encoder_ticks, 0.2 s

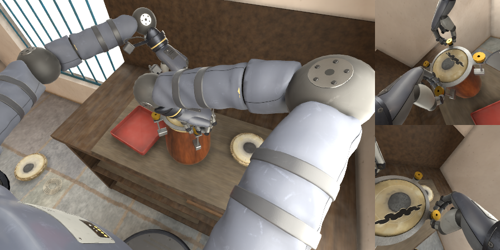R joints 112 13 -112 111 84 -98 145, 466 -64 294, -1 1 -100, 62 -78 -1, 23, tips 16 30 124, 24 69 125, 6 68 125, -10 40 66, -21 39 60. L joints 85 25 -80 62 114 -77 -63, 610 81 295, 0 1 -100, 12 99 1, 20, tips 15 -29 124, 24 -63 126, 6 -65 126, -10 -40 65, -21 -39 59. Torso joints 750. Base. Camera 143 -209 789, 53 29 -80, 43 -90 -4
3318,2197,775,3310,2998,938,3701,23,16,30,124,24,69,125,6,68,125,-10,40,66,-21,39,60,3014,2335,1141,2755,3351,1168,1333,20,15,-29,124,24,-63,126,6,-65,126,-10,-40,65,-21,-39,59,750,0,0,2048

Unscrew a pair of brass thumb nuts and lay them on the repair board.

3337,2263,758,3404,2876,1044,3516,6,16,36,122,23,65,125,6,63,124,-10,40,63,-20,39,57,3025,2416,1101,2917,3248,1338,1657,4,16,-45,119,23,-54,123,6,-55,122,-10,-40,62,-20,-39,56,751,0,0,2048
